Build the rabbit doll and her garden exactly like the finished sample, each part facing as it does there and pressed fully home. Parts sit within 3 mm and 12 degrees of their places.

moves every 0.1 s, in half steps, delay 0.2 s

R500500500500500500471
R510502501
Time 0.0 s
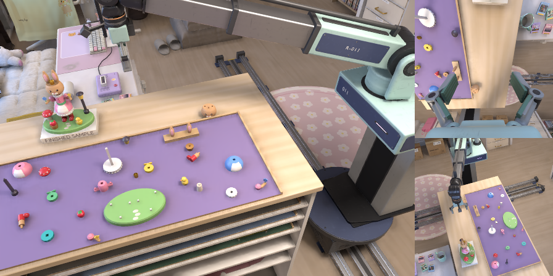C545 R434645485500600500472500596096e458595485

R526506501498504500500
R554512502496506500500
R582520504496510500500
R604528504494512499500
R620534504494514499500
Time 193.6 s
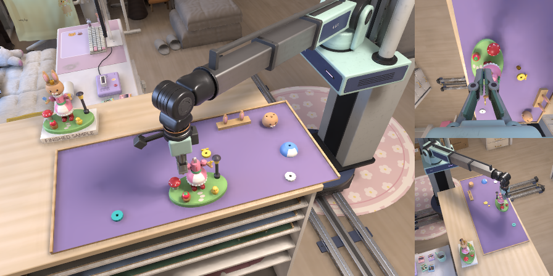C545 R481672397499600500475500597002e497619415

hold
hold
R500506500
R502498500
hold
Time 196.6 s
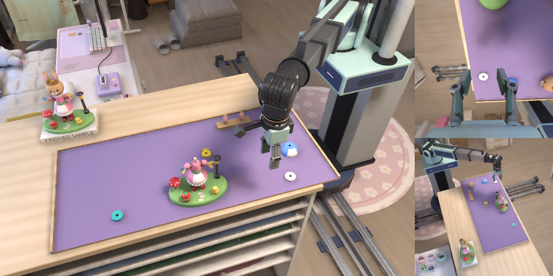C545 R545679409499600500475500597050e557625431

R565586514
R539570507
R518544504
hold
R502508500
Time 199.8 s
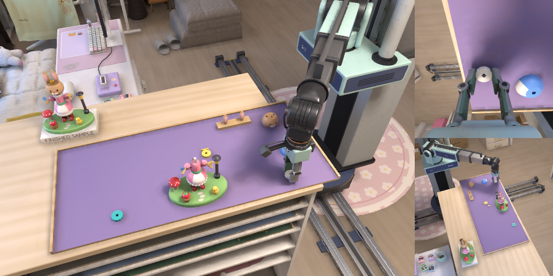C545 R558695411500600500474500597030e568640434

R411396489502472500500
R391406489502466500500
R379416487502462500500
R371428486500458500500
R367436486500456500500
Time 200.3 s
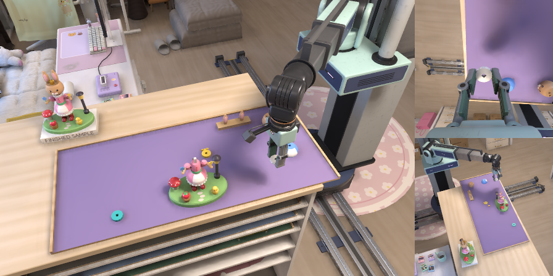C545 R541676409500600500456500590030e553623431

R363444486500456500500
R361450485500456500500
R357460485500454502500
R357468485500454502500
R363480486500456502500
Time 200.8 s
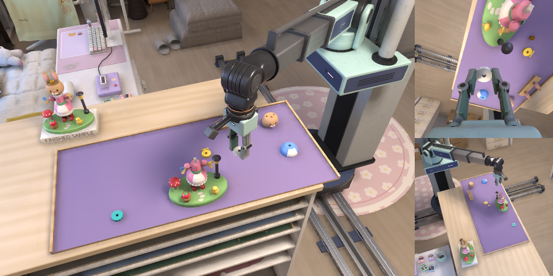C545 R513664406501600500431500573030e528612426

R375492487500460500500
R406510491500470500500
R438524495500480500500
R470524498
hold
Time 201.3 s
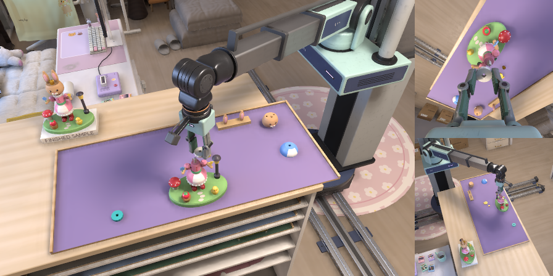C545 R491663404501600500415500553030e507611422

hold
hold
hold
R500502500500498502500
R500504500
R500508500
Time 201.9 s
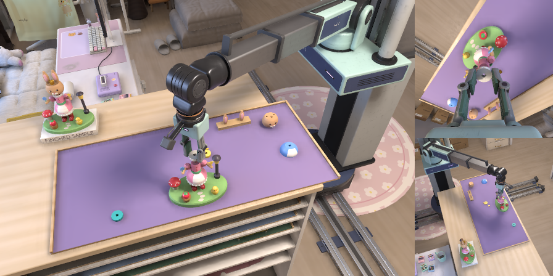C545 R489665404500600500414500551030e505613422

R500510500
R500510500
R500510500
hold
hold
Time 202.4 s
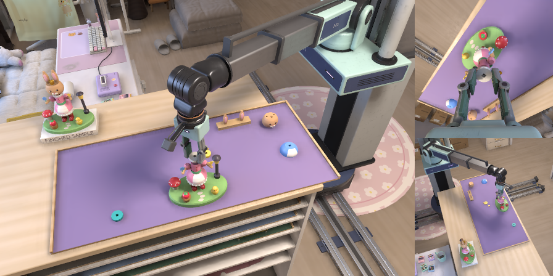C545 R489667404499600500414499551030e506614422

R500502500
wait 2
R500504500
R500508500
R500514500
R500518500
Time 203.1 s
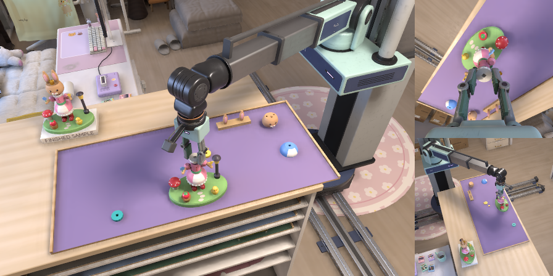C545 R489668404499600500414499551030e506615422

R500516500
R500514500
hold
hold
hold
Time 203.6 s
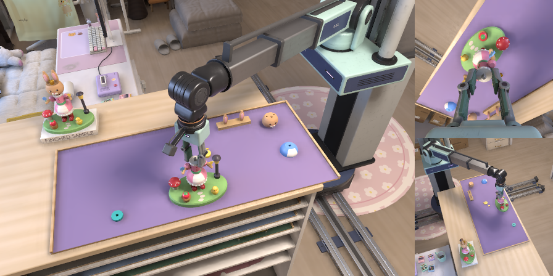C545 R489671404499600500414499551030e506618422

R500502500
R500500500500500500510
R500500500500500500508
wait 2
R500496500
R500482500
R502468502500498500500
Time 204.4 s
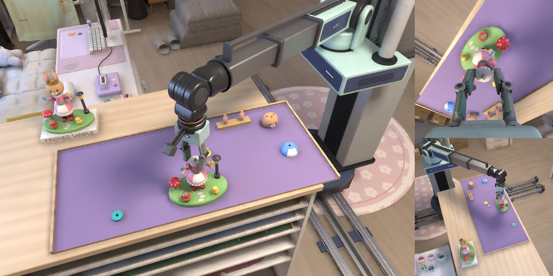C545 R489671404499600500414499551038e506618422

R514460516500494500500
R532460534500488500500
R555468559500478500500
R575480580500470500536
R589492593500466500500
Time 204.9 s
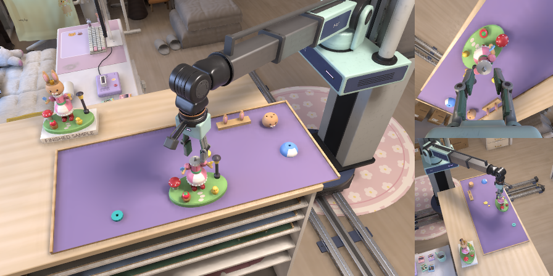C545 R492665407499600500412499547038e510612427

R595500600500464500500
R596506602500464500500
R596512602502464498500
R596516602502464498500
R596520602502462498500
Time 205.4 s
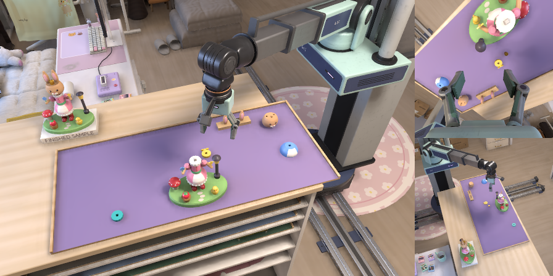C545 R509663425499600499403499525074e528612446

R594524602500462500500
R594528602500464500500
R594532602500464500500
R593536600500464498500
R591544598502464498500
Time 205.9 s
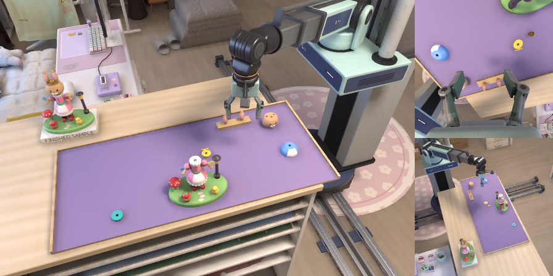C545 R528668446499600500400499500074e546617467

R589552595502466498500
R582562586502470500500
R570566575500474500500
R550564552500480500500
R530556532
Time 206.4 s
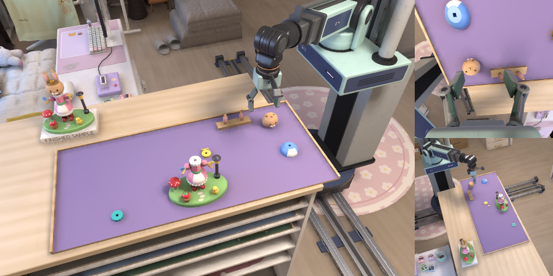C545 R546678465500600500403500477074e563627485

R514538516
hold
R502506502
hold
hold
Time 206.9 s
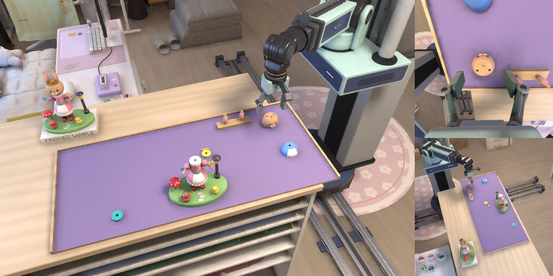C545 R551686471500600500405500470074e567633489

R502510500
R502524500
R502542500
R500556500
R500556502
R500548500
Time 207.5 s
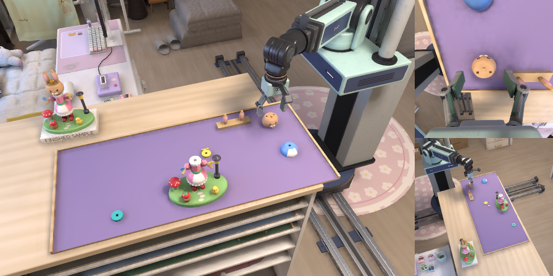C545 R551691471500600500405500470074e567637490

R500534500
R500522500
hold
hold
hold
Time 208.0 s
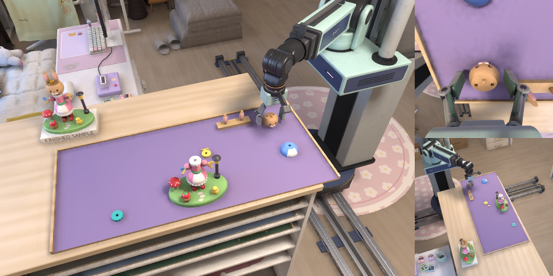C545 R551699471500600500405500470074e567643490

R500500500500500500460
R500500500500500500460
R500500500500500500460
R500500500500500500460
R500500500500500500490
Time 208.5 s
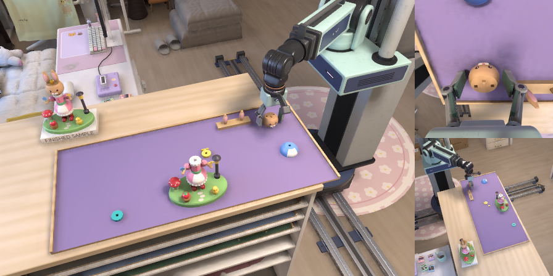C545 R551699471500600500405500470055e567643490

R500500500500500500490
R500500500500500500490
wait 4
R500482500
R498460498
R488432486
R473412471
R454404450
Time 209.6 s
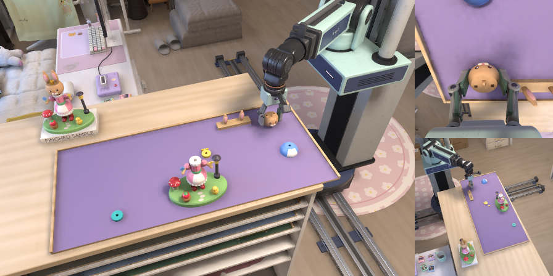C545 R551695471500600500405500470054e567639489

R438406432
R425416420500502500500
R416426411
R411434407
R409442404500502500500
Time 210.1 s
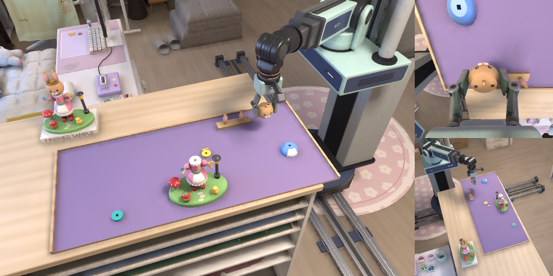C545 R541678459500600500404500470054e555624476

R407448402500504502500
R407454400
R405458400
R404462398498502502500
R404466398
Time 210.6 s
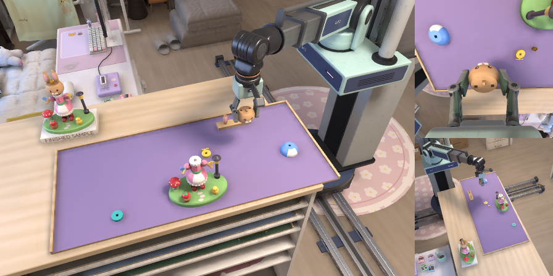C545 R523667440499600500404499472054e537614456

R404472398498504502500
R404478396
R404484398
R407492402500502500500
R416502411500502500500
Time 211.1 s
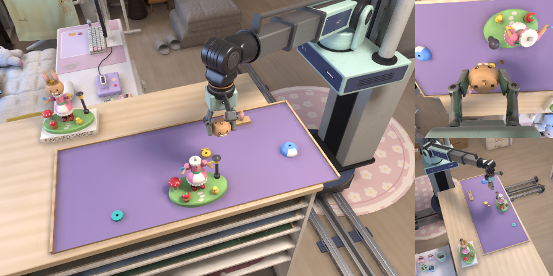C545 R504661419499600500403499474054e518609436

R437516434
R459524457
R481520478
R491512491
hold
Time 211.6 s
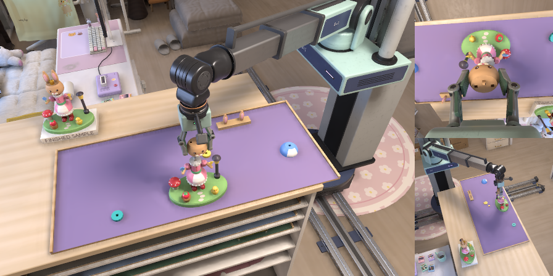C545 R490662405499600500403499475054e506611423

hold
hold
R500502500
R500504500
R500508500
R500510500
